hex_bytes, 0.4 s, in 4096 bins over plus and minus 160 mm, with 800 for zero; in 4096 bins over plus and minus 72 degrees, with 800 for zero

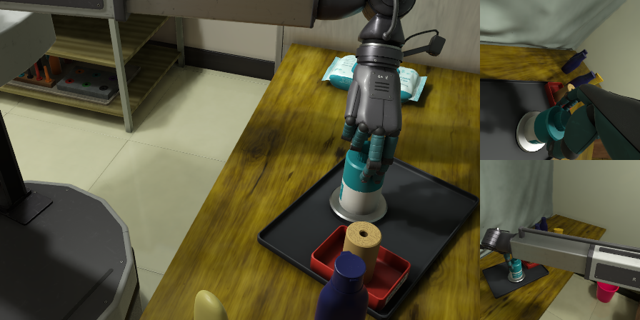R 193 546 649, -13 99 1, -5 0 -100, 57, tips 10 11 122, 26 83 123, 7 84 123, -8 29 65, -17 31 57. Base. Camera 651, 0 65 76, 100 0 0

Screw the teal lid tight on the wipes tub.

7EC8057477F68007C74408167927FA7F48687FF8018638007FF80C8317FA80080E800800800
